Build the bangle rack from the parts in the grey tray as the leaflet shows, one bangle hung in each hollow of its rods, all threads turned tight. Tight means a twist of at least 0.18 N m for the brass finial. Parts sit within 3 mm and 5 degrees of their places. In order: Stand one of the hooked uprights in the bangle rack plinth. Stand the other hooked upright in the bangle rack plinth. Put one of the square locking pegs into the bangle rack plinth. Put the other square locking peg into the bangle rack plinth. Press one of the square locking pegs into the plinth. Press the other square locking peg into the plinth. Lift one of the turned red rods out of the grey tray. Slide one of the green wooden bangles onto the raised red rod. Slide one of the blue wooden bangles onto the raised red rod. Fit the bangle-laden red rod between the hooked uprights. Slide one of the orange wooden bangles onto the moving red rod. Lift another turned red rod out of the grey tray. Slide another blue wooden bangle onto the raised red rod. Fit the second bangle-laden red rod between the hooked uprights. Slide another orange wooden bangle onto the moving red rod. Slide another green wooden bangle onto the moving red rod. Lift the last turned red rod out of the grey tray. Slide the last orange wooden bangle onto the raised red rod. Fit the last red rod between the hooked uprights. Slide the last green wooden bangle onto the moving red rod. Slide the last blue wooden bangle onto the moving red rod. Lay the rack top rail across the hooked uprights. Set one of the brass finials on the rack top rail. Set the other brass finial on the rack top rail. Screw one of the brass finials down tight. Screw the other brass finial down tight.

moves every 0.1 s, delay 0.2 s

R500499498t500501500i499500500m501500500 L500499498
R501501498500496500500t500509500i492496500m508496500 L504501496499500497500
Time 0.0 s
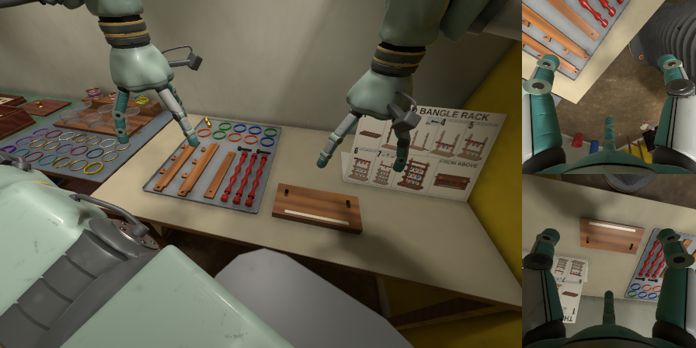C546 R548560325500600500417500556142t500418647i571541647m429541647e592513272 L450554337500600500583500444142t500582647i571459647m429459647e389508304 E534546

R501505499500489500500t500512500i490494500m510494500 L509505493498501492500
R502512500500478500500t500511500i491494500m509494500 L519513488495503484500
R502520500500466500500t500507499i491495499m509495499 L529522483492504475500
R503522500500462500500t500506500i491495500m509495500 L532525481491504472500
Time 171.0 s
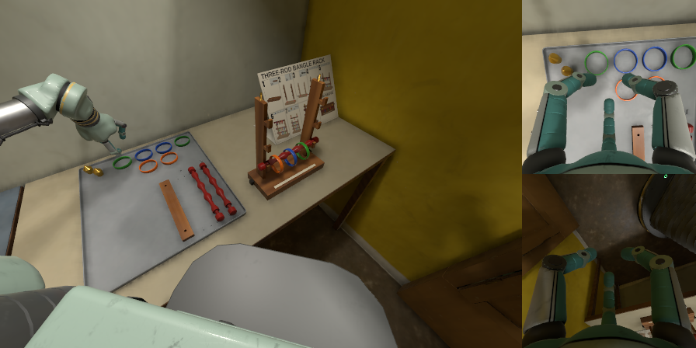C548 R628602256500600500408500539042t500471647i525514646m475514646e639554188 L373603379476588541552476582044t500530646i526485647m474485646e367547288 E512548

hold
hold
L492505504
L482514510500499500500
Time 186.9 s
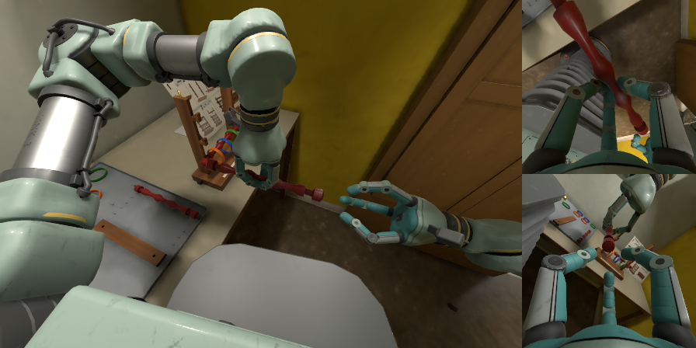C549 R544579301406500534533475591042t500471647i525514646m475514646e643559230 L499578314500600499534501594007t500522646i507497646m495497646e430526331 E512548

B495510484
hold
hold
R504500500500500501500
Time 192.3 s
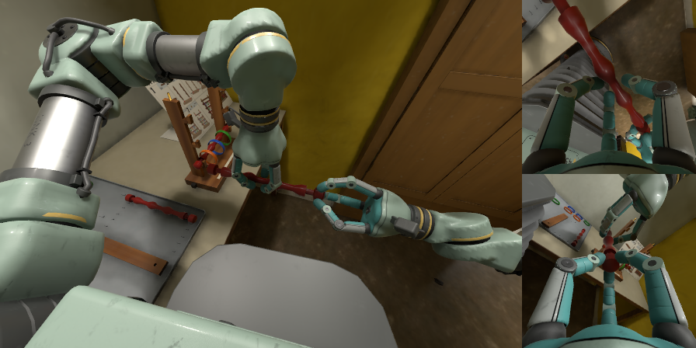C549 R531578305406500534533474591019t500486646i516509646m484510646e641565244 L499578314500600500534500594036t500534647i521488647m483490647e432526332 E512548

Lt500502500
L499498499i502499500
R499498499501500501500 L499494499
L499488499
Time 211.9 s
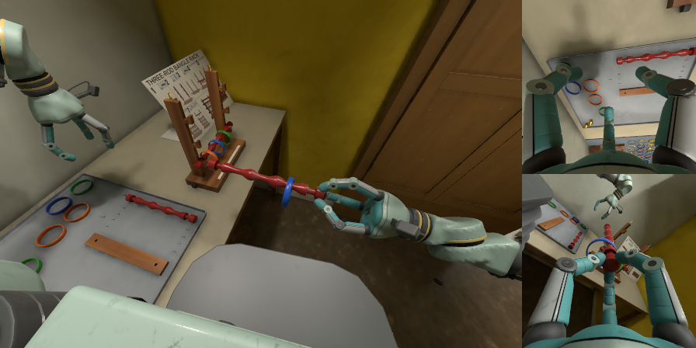C549 R532579305406495535535474590019t500486646i516510646m484510645e642569242 L382582351500600500600500507086t500551647i544475646m456475646e366547286 E512548

L503497498 B506477543
B507474547
B506478538
B503488520
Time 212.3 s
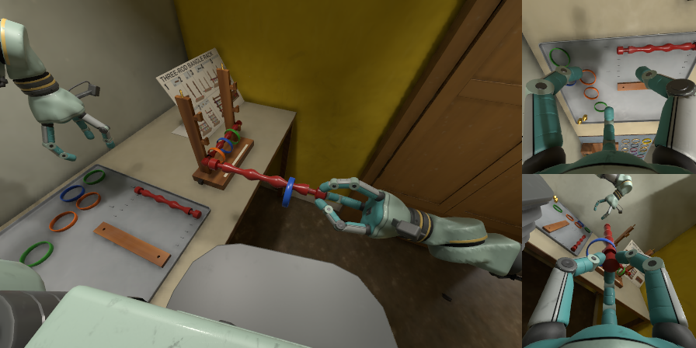C549 R532579305406495535535474590019t500486646i516510646m484510645e642569239 L383583351500600500600500507086t500551647i544475646m456475646e367546289 E512548

B502495514
B504495524
B507490540
B508488545
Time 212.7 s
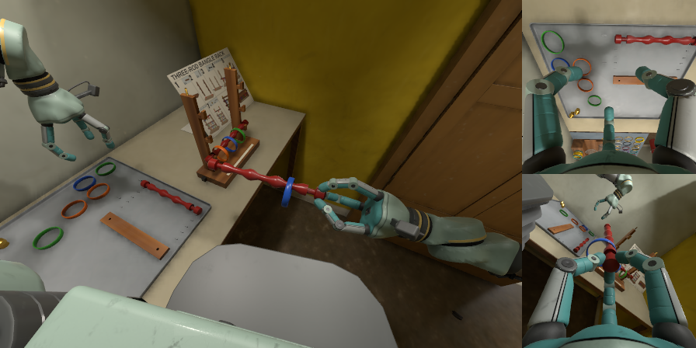C549 R531579305406495535535474590019t500486646i516510646m484510645e641569241 L382582351499600500600501507086t500551647i544475646m456475646e366547288 E512548

B506489538
B503494520
L499499498 B501498507
B501500504
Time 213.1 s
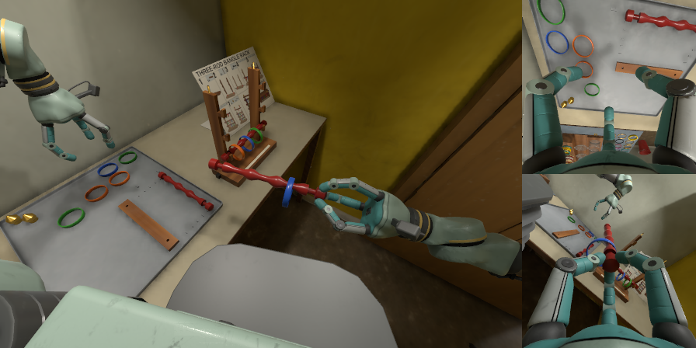C549 R532579305406495535535474590019t500486646i516510646m484510645e641569241 L382582351499600500600501507086t500551647i544475646m456475646e366546287 E512548

B502500509
B503500513
B504499515
L502498499 B504499515
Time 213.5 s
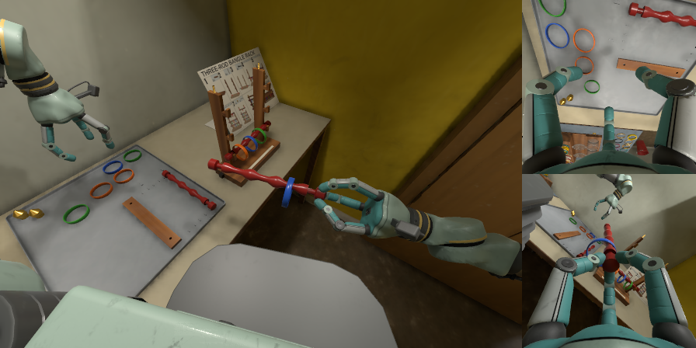C549 R532579305406495535535474590019t500486646i516510646m484510645e642569242 L382583351500600500600500507086t500551647i544475646m456475646e367547287 E512548

B503499514
B502499511
B502499508
hold
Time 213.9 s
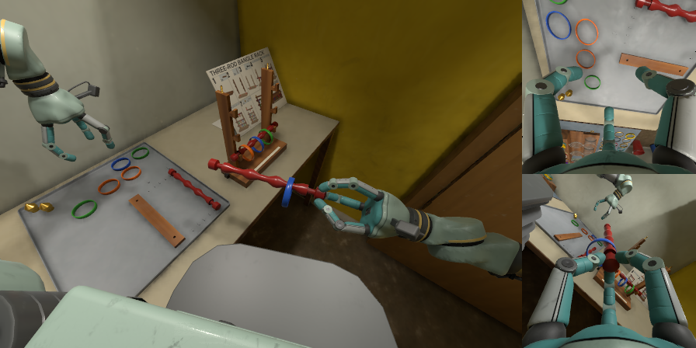C549 R531579305406495535535474590019t500486646i516510646m484510645e641569241 L382583351500600500600500507086t500551647i544475646m456475646e366547287 E512548

B500500502
B500500502
B501500503
B501500504
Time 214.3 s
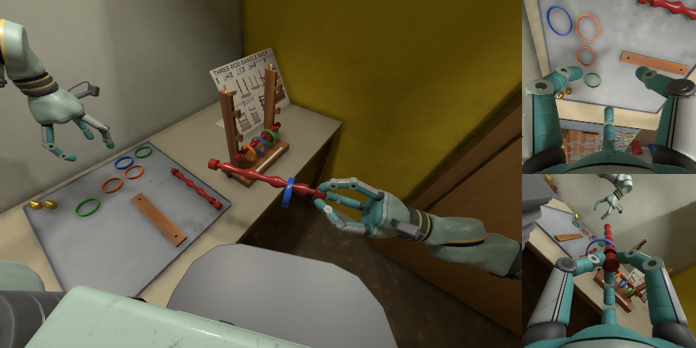C549 R532579305406495535535474590019t500486646i516510646m484510645e642569242 L382583351500600500600500507086t500551647i544475646m456475646e366547286 E512548

B501499506
B502499507
Rt500518491i467485474 B502499508
B502500508
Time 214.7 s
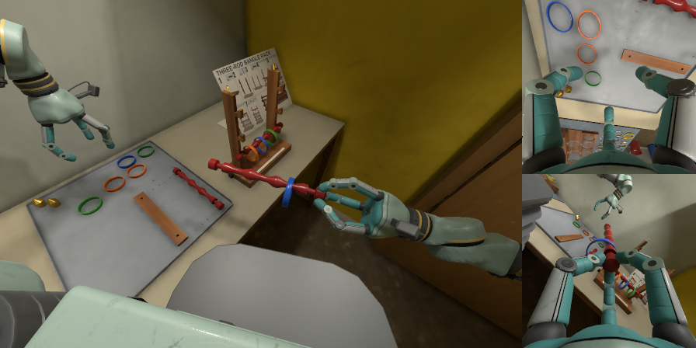C549 R532579305406495535535474590019t500486646i516510646m484510645e642569242 L382583351500600500600500507086t500551647i544475646m456475646e367547287 E512548

B502500509
B502500508
B501499508
B501499507
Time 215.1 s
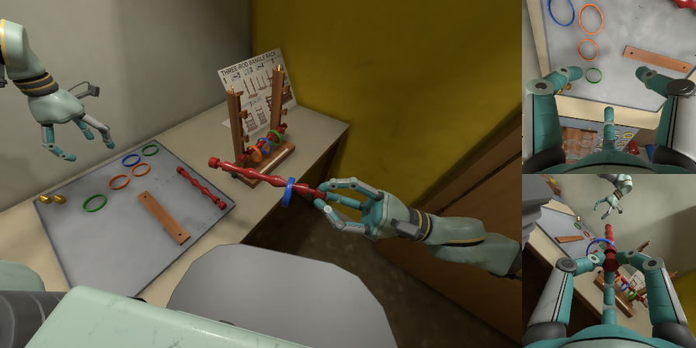C549 R532579305406495535535474590019t500485646i516510646m484510645e642569242 L382583351500600500600500507086t500551647i544475646m456475646e366547287 E512548

B502499507
B502500506
B501500504
B500500502
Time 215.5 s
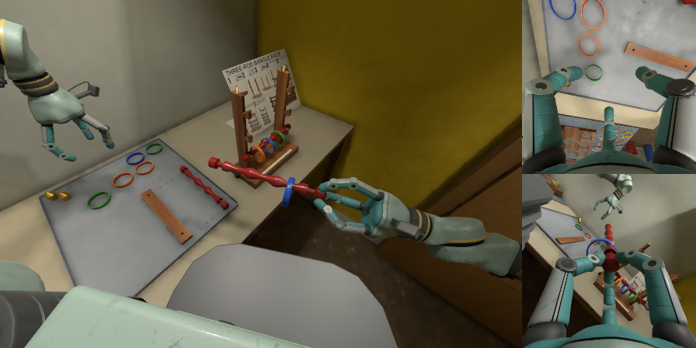C549 R532579305406495535535474590019t500485646i516510646m484510645e642569242 L382582351500600500600500507086t500551647i544475646m456475646e366547287 E512548

R500498498
hold
hold
hold
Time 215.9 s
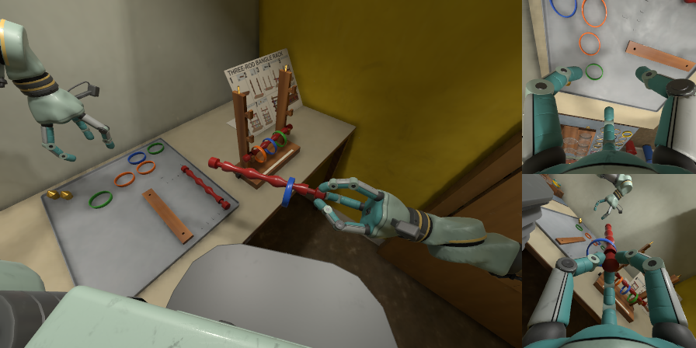C549 R532579305406495535535474590019t500485646i516510646m484510645e642569242 L382583351500600500600500507086t500551647i544475646m456475646e366547286 E512548

R500499499500500500500 L499503501500492500500t500497500i498501500m502501500
L496509504500482500500t500495500i496503500m505503500
R500499498500500499500 L492519509500466500500t500499500i499500500m501500500
L489527513500453500500t500496500i495503500m505503500
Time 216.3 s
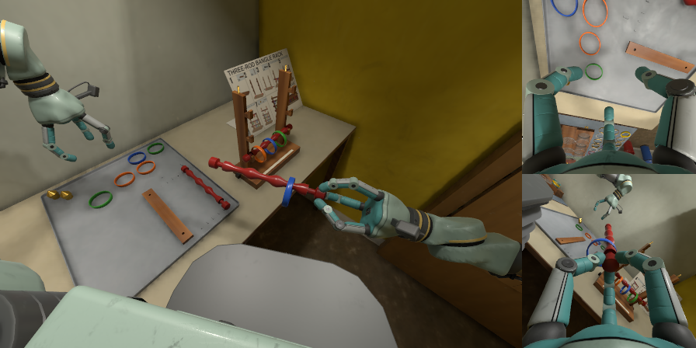C549 R532579305406495535535474590019t500485646i516510646m484510645e642569242 L382583351500600500599500512084t500549647i543475646m457475646e366547286 E512548

L487534516500443500500t500498500i498501500m502501500
L486537517501439500500t500496500i496503500m505503500
L486540517501442500500t500499500i499500500m500500501
R501498499 L487545516501449500500i500499500m499500500
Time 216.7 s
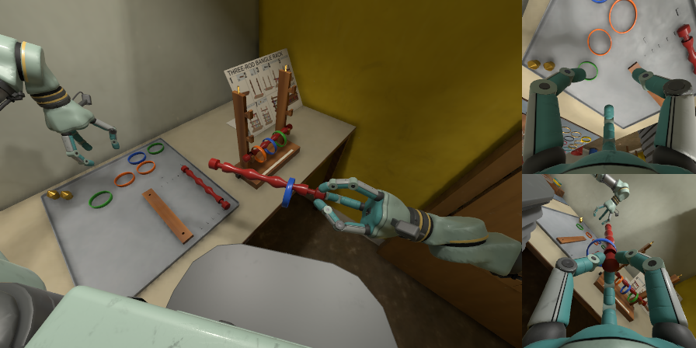C549 R531579305406496535535474590019t500485646i516510646m484510645e642568242 L378594357500600499577500564075t500546647i539477646m461477646e367550289 E512548

L489553514501464500500t500501500i501499500m499499500
L491557511501478501500
L493550507501490501500
L496537504500496500500
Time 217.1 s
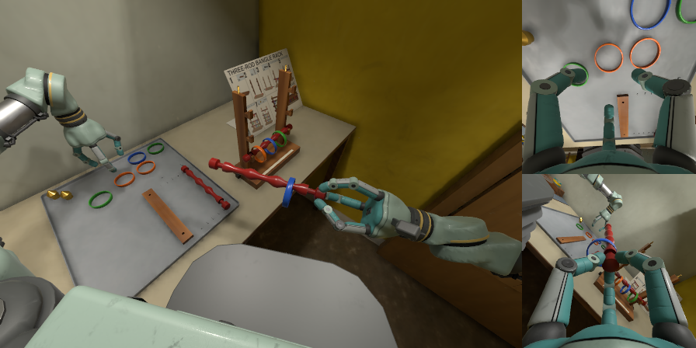C549 R532578305406496535535474590019t500485646i516510646m484510645e642568242 L373611362500600500530500596075t500545647i539477646m461477647e369556292 E512548

L498520502
hold
hold
hold
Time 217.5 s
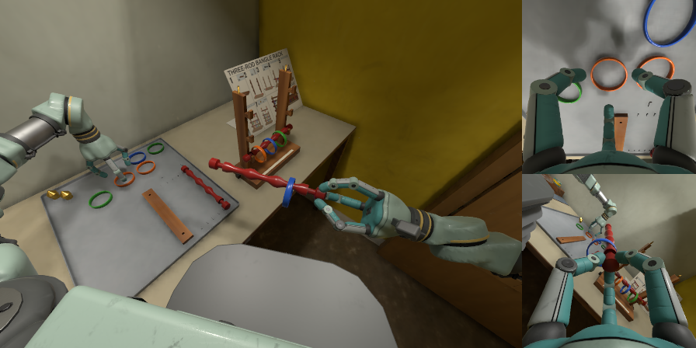C549 R532578305406496535535474590019t500485646i516510646m484510645e642568242 L372624364500600499524500597075t500545647i539477646m461477647e371562294 E512548

hold
hold
L500498499
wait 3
L500503499
L500509499501500501500
L500516499
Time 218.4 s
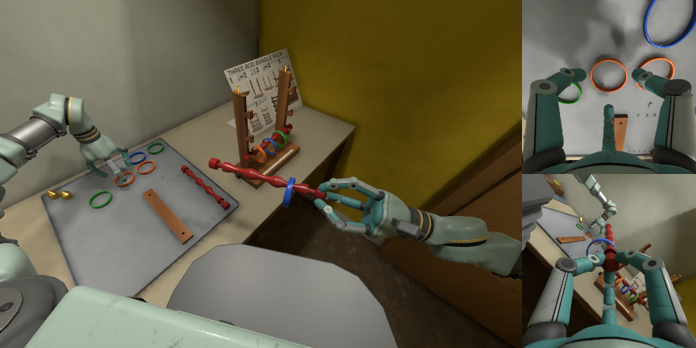C549 R532579305406496535535474590019t500485646i516510646m484510645e642568242 L371624364500600500524500597075t500545647i539477646m461477647e371562294 E512548

L501518499
L501516499
L501511498
L501506498
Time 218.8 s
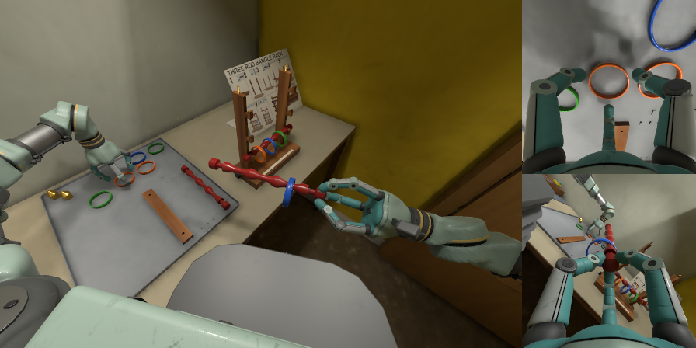C549 R532578305406496535535474590019t500485646i516510646m484510645e642568242 L371630365499600500524500597075t500545647i539477646m461477647e371564294 E512548

hold
hold
hold
Lt500496500i497502500m503502500
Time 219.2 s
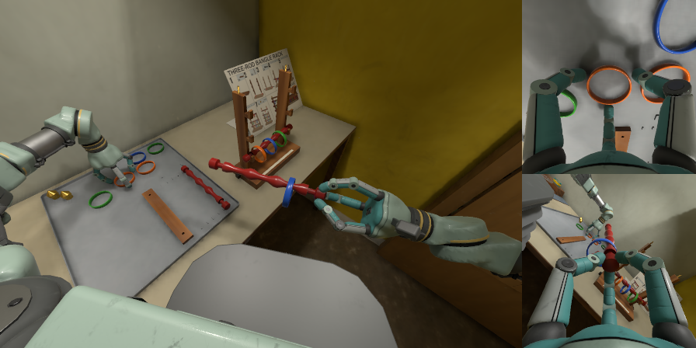C549 R532578305406496535535474590019t500485646i516510646m484510645e642568242 L371633364499600500524500597075t500545647i539477646m461477647e372565294 E512548

L500498499t500495500i496503500m504503500
Lt500495500i496503500m504503500
Lt500495500i496503500m504503500
Lt500495500i496502500m504503500
Lt500498499m504502499
Rt500519490 Lt500495498i492505498m508505498
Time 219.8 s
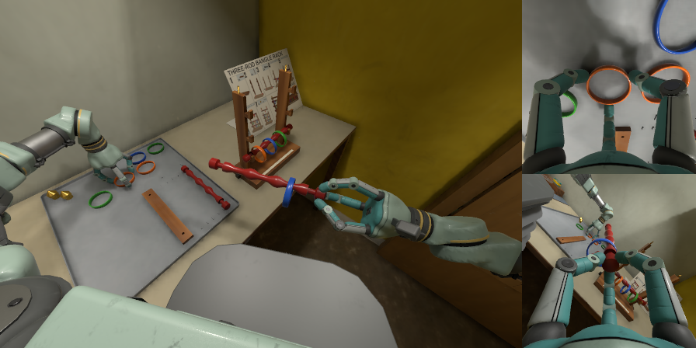C549 R532578305406496535535474590019t500485646i516510646m484510645e642568242 L371633364499600500524500597065t500540647i535480647m465480647e372565294 E512548

Lt500491498i488507497m512507497
L501497499
L501491499
L502483498500500499500
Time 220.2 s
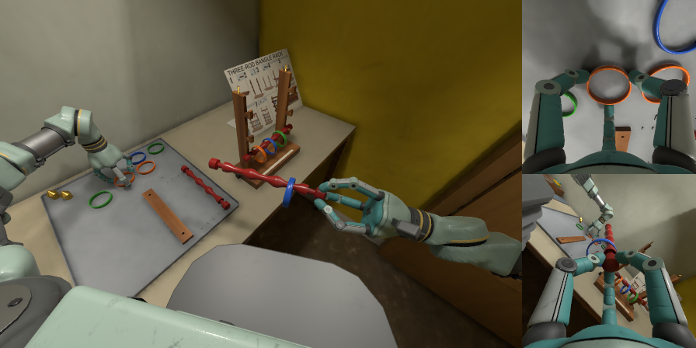C549 R532578305406496535535474590019t500485646i516510646m484510645e642568242 L371633364499600500524500597063t500539646i534480646m466480646e372565294 E512548

L507471496500500495500
L515462492500500489500
L530458487499499478500
L544460481499499468500
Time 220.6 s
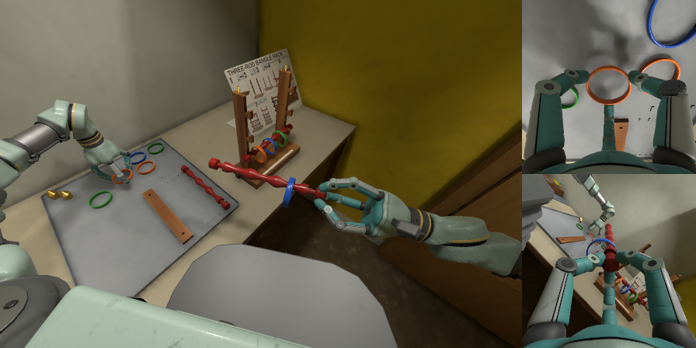C549 R532578305406496535535474590019t500485646i516510646m484510645e642568242 L373627364503600500524499597063t500539646i534480646m466480646e371564293 E512548

L556463477498499459500
L562465475499499455500
L564466475498499453500
L565467474498499452500
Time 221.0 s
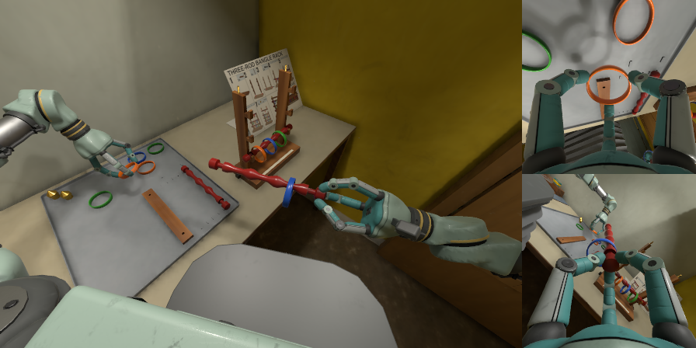C549 R532578305406496535535474590019t500485646i516510646m484510645e642568242 L389613358541591499521491597063t500539646i534480646m466480646e368560288 E512548

L566468474498499451500
L567468474498498451500
L567468474498498452500
L568468474498498452500
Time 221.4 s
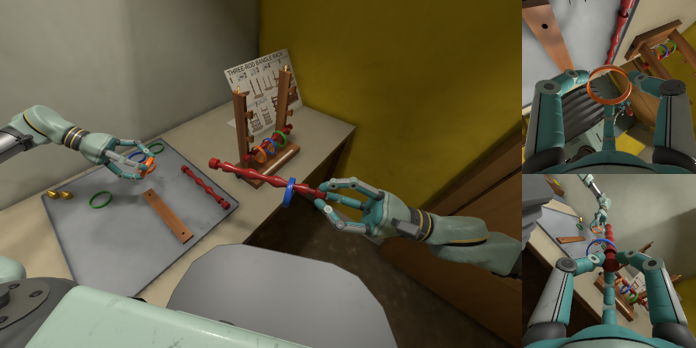C549 R532579305406496535535474590019t500485646i516510646m484510645e642568242 L414601349584554498513483598063t500539646i534480646m466480646e364560281 E512548

L568470475498497452500
L567471475498497453500
L564475476498498459500
L558479478498498467500e512537510
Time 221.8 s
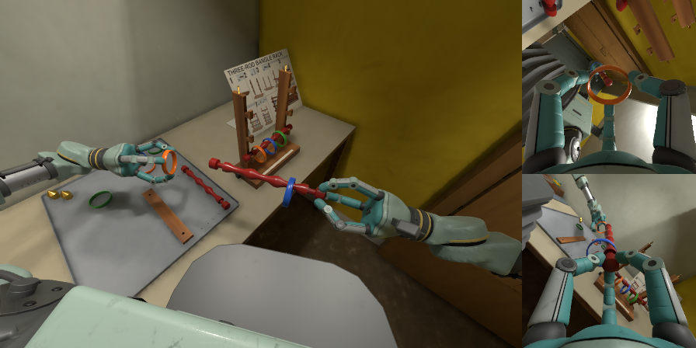C549 R532579305406496535535474590019t500485646i516510646m484510645e642568243 L439588340600498499500482598063t500539646i534480646m466480646e363563277 E512548

L545486482499499478500e511530509
L531492487499499488500
L517496493
L507498496
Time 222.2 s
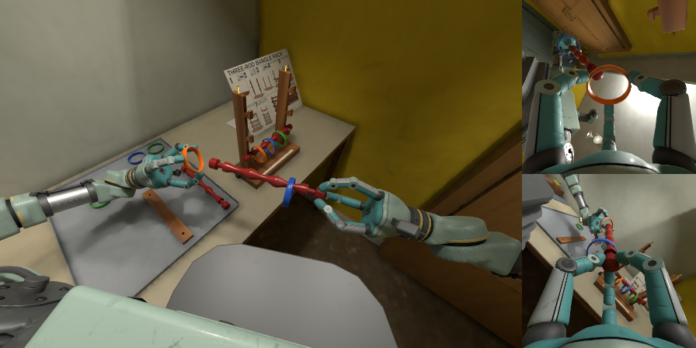C549 R532579305406496535535474590019t500485646i516510646m484510645e642568242 L457581333592461502492485599063t500539646i534480646m466480646e366574279 E512548

hold
R500499499
hold
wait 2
L500499499
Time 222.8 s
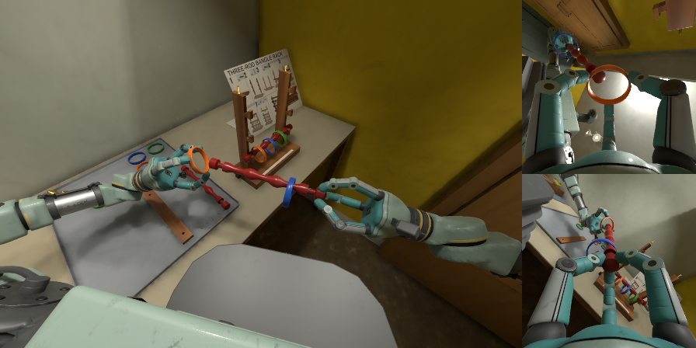C549 R532579305406496535535474590019t500485646i516510646m484510645e642568243 L460580332591459502491486599063t500539646i534480646m466480646e367576279 E512548

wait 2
L508499496
L517499493
L531499487
L541500483
L548500480
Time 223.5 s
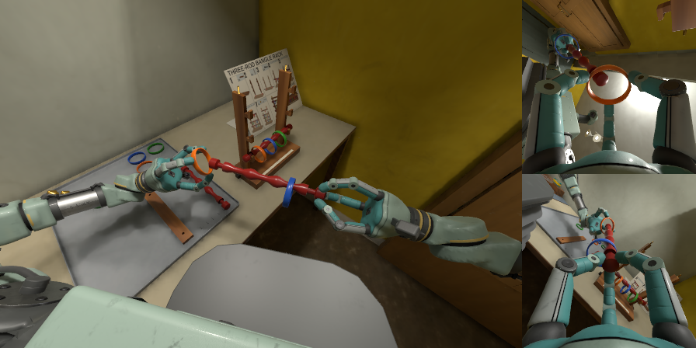C549 R532579305406496535535474590019t500485646i516510646m484510645e642568243 L464580331591459502491486599063t500539646i534480646m466480646e367577280 E512548

L551500479
L551499479
L550499480500502501500
L546501482501506502500e524521523
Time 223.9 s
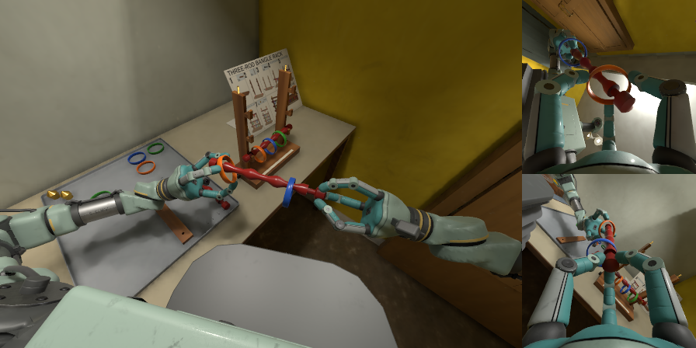C549 R532579305406496535535474590019t500485646i516510646m484510645e642568243 L481581324591459502491486599063t500539646i534480646m466480646e371585282 E512548

L540502485501512503500
L531505490501515504500i489507497m511505497
L522506494501517504500
L513506496501513503500
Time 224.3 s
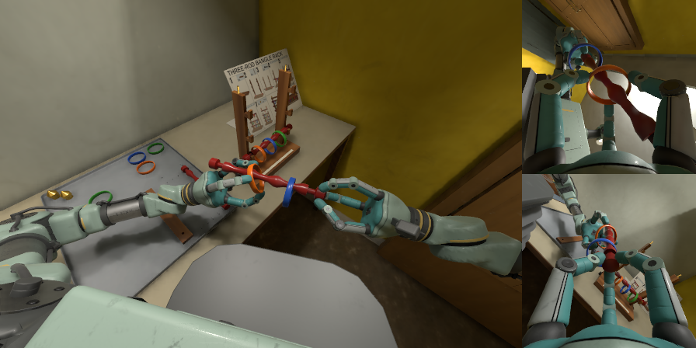C549 R532578305406496535535474590019t500485646i516510646m484510645e642568243 L497581318592461493501485599063t500539646i534480646m466480646e379594290 E512548

L507505497500508502500
L502504498
L500503499
hold
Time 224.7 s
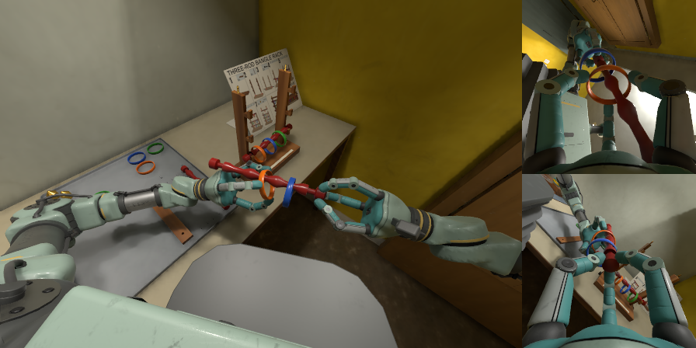C549 R531578305406496535535474590019t500485646i516510646m484510645e641568242 L502584317591464480515485598063t500539646i535480646m466480646e385593298 E512548

hold
L500499499
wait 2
Lt500496499i494503499m505503499
Lt500499500i500500501m501500500
Lt500502500i501499500m499499500
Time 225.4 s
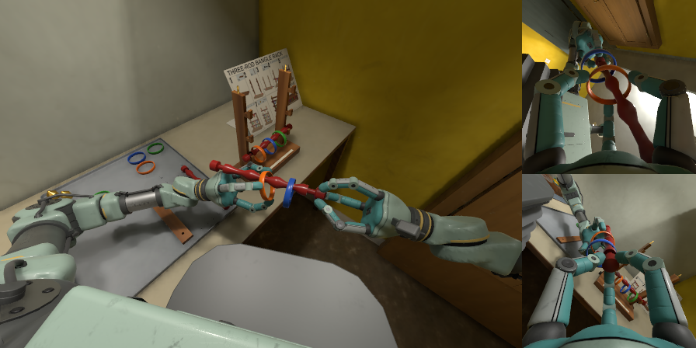C549 R532579305406496535535474590019t500485646i516510646m484510645e642568242 L502585317591464480516485598063t500539646i535480646m466480646e386594298 E512548

Lt500503500i502499500m498499500
Lt500502500
hold
hold
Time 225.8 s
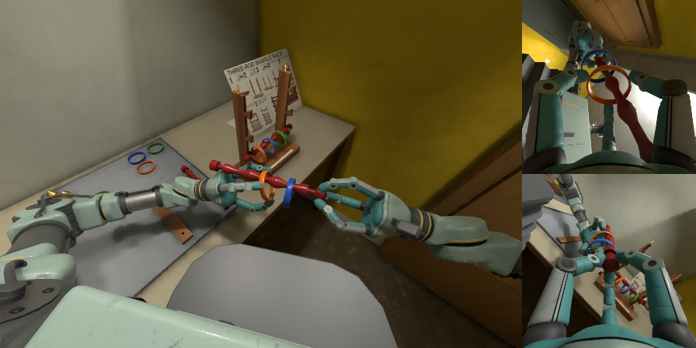C549 R532578305406496535535474590019t500485646i516510646m484510645e642568242 L502585317591464480516485598067t500542647i536479647m464479646e386594298 E512548

hold
Lt500502500i502499500m498499500
hold
hold
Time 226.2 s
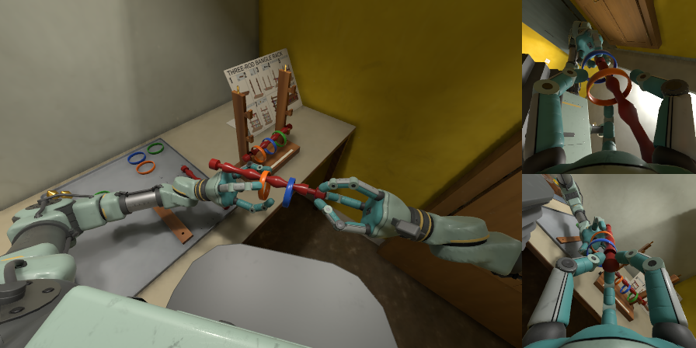C549 R532578305406496535535474590019t500485646i516510646m484510645e642568242 L502585317591464480516485598069t500543647i537479647m463478646e386594298 E512548

Lt500501500
Lt500501500
hold
Rt500520489i467486475m530486480
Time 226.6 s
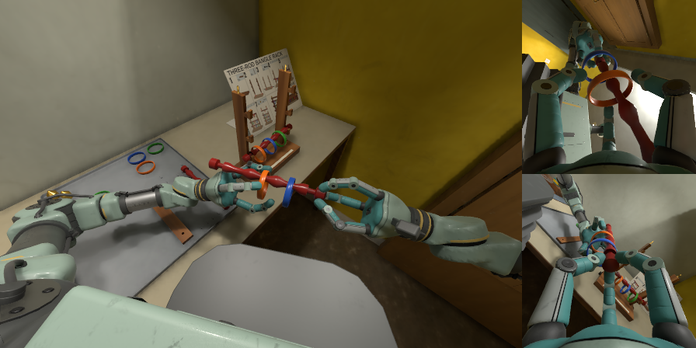C549 R532578305406496535535474590019t500485646i516510646m484510645e642568242 L502585317591464480516485598073t500544647i538478647m462478646e386594298 E512548

Lm499500500
hold
hold
hold
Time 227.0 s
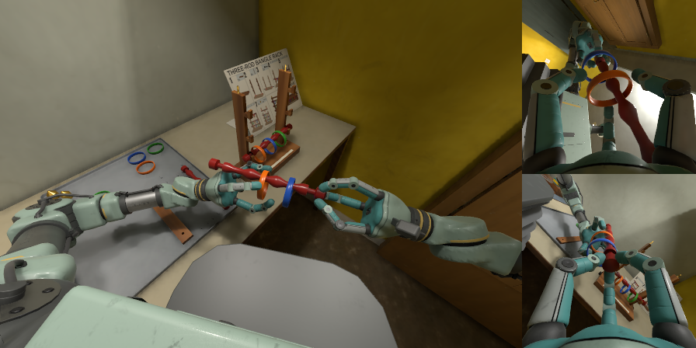C549 R532578305406496535535474590019t500485646i516510646m484510645e642568242 L502585317591464480516485598073t500545647i538478647m461478646e386594298 E512548

hold
L500500499t500505500i505497500m496497500
L499501499t500506500i506497500m495497500
L496503500i505497500
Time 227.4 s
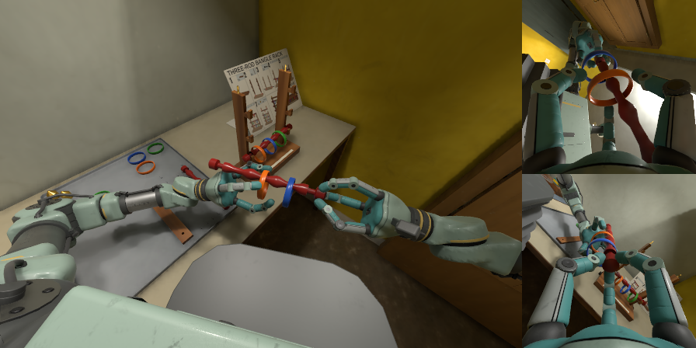C549 R532578305406496535535474590019t500485646i516510646m484510645e642568242 L502585317591464480516485598074t500545647i539478647m461478646e386594298 E512548

L490504502
L477506506
L463508510
L448510514501501501500
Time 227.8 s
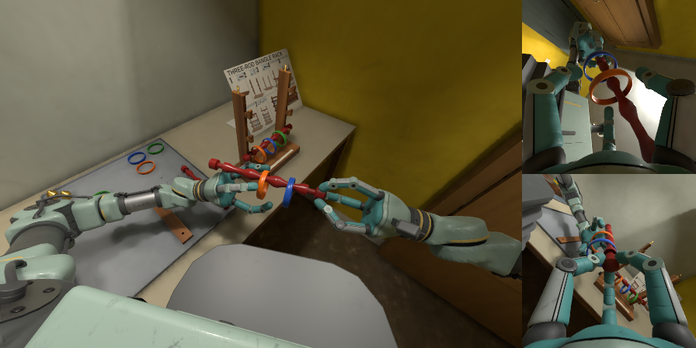C549 R531578305406496535535474590019t500485646i516510646m484510645e642568242 L500586317591464480516485598085t500551647i544475647m457475646e385594297 E512548

L438510516502501502500
L430509517506503507500e476467488
L427508516511505514500
L425506515518509524500
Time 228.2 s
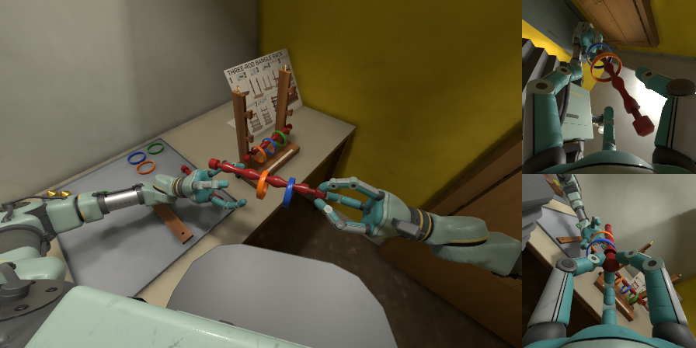C549 R532578305406496535535474590019t500485646i516510646m484510645e642568242 L481590323592466479517484597085t500551647i544475647m456475646e378588292 E512548

L426505513524512532500
L426505512528513537500
L426505512529514539500
L426505512529514540500
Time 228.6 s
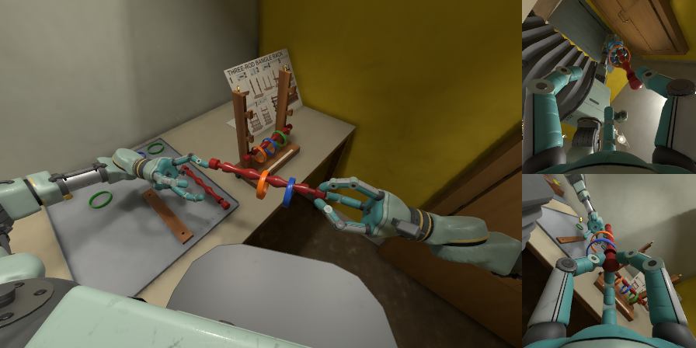C549 R532578305406496535535474590019t500485646i516510646m484510645e642568242 L455594328594501465534470589086t500551647i544475647m456475646e370573289 E512548

L427505511529514540500
L427505511530513540500
L428505510530514540500
L428505510530514540500
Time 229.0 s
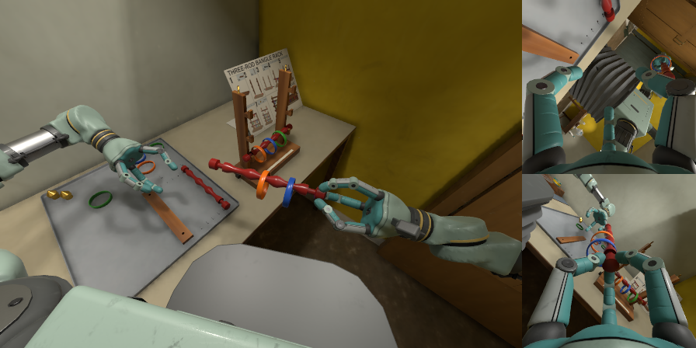C549 R532578305406496535535474590019t500485646i516510646m484510645e642568242 L428598332573555461563465569086t500551647i544475647m456475646e367561287 E512548

L429507509529514540500
L430510509528513538500
L431514509525512534500
L434523509519510526500
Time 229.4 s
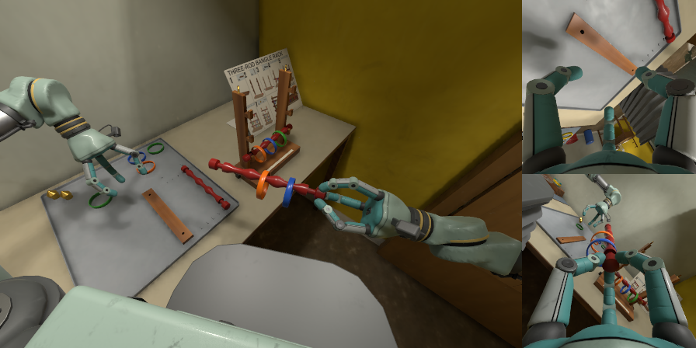C549 R532578305406496535535474590019t500485646i516510646m484510645e642568242 L401602336532592479586481547086t500551647i544475647m456475646e364554281 E512548

L438532508512507517500
L443539508507503509500
L448541507503501504500
L459534505
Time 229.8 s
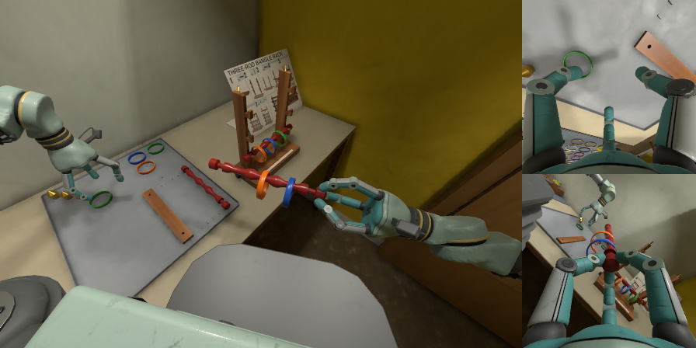C549 R532578305406496535535474590019t500485646i516510646m484510645e642568243 L376611340502600499594499535086t500551647i544475647m456475646e360552272 E512548

L472524503
L486512501
hold
L500499499
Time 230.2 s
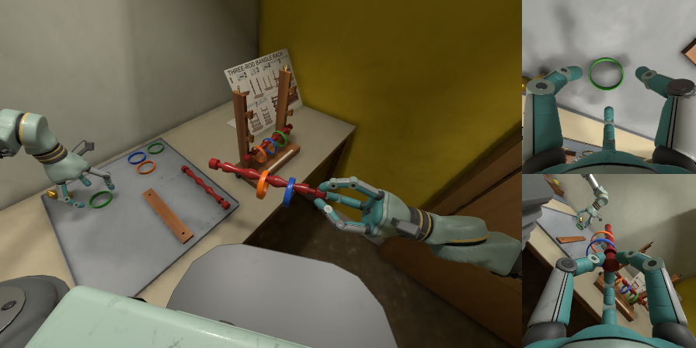C549 R532578305406496535535474590019t500485646i516510646m484510645e642568242 L362623342500600500594500534086t500551647i544475647m456475646e361553272 E512548

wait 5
L502497499
hold
hold
hold
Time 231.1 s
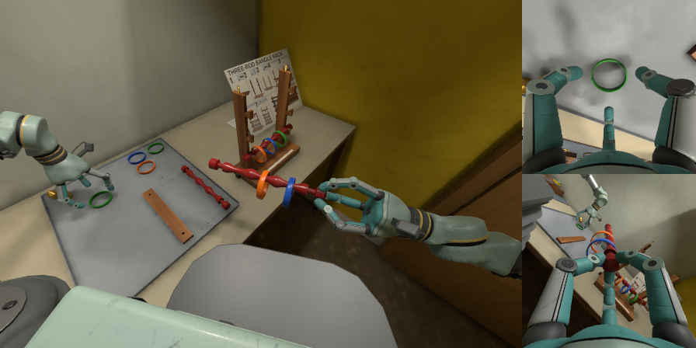C549 R532578305406496535535474590019t500485646i516510646m484510645e642568243 L362624342500600500594500534086t500551647i544475647m456475646e361553272 E512548

L500505499t500496500i496502500m504502500
L500511498t500495500
L500518498i496502500m504502500
L500519498t500497500i496502500m504503500
L500517499t500499500i498501500m501501500
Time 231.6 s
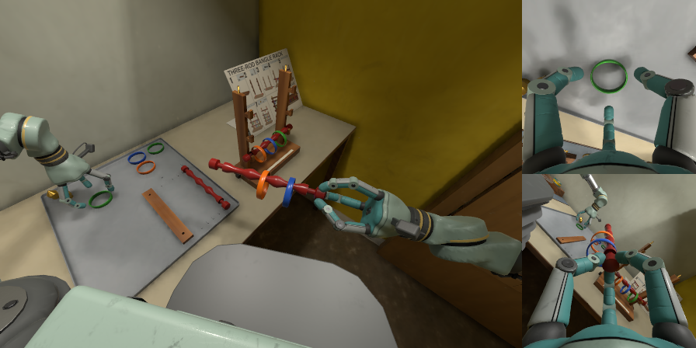C549 R532578305406496535535474590019t500485646i516510646m484510645e642568243 L362626342500600500594500534080t500548647i542476647m459476646e361553273 E512548

L500512499
L500506499
hold
hold
